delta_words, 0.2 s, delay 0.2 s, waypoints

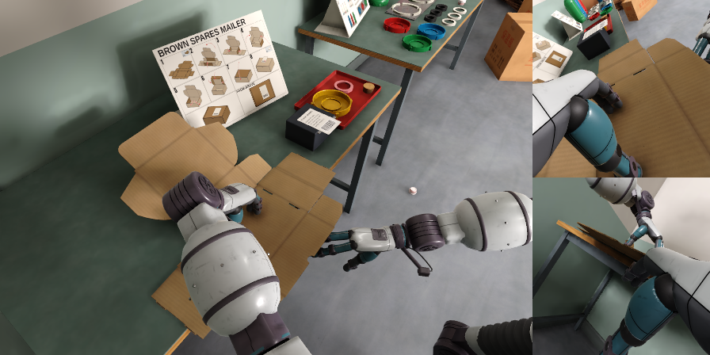R 180 862 489, -69 72 -3, -72 -69 -3, 119, tips 21 -14 152, 30 130 154, 6 130 155. L -61 738 516, 4 100 0, -47 2 -88, 100, tips 21 3 153, 30 -118 155, 7 -117 155. Base. Camera 1540, 0 74 68, 100 0 0

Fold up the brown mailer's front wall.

R right 10 up 81 near 6 tipright 1 close 1t500500500i500500500m500499500 L right 1 down 13 near 2 tipnear 3 open 2t500499500i500500500m498493501 B500499500
